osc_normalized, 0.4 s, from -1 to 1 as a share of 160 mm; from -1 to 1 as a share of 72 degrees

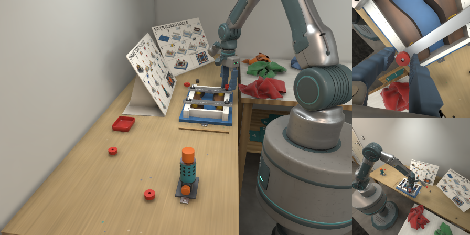R 292 -458 78, -1 1 -100, 60 -80 -1, 39. Base. Camera 355 831 598, 12 -87 -48, -99 -13 0

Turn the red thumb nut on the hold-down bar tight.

[0.040, 0.085, 0.003, -0.002, -0.001, 0.712, 0.14, 0.000, 0.000, 0.000]
